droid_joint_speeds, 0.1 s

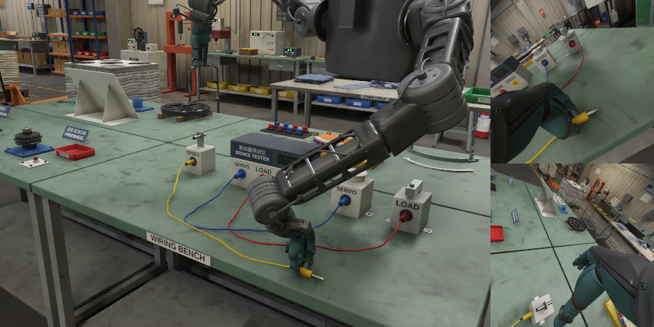R joints -4 122 1 126 -85 96 -28, 363 -459 391, 8 3 -100, -42 -91 -6, 96, tips 15 -12 123, 21 106 124, 4 106 125, -13 107 122. L joints 63 37 -100 65 110 -82 -132, 438 266 15, -3 4 -100, 91 42 -1, 12, tips 15 -33 125, 24 -61 126, 6 -59 125, -10 -40 66. Torso joints 463. Base. Camera 966 933 536, -47 -82 -32, -87 49 1

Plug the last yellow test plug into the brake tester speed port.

[0.00, 0.00, 0.00, 0.00, 0.00, 0.00, 0.00, 0.00, 0.000, 0.000, 0.000, 0.000, 0.000, 0.000, 0.000, 0.000, 0.000, 0.000, 0.000, 0.000, 0.00, 0.00, 0.00, 0.00, 0.00, 0.00, 0.00, 0.90, 0.000, 0.023, 0.001, 0.001, -0.026, 0.001, 0.000, 0.014, 0.000, 0.000, 0.000, 0.000, 0.000, 0.000, 0.000, 0.00]
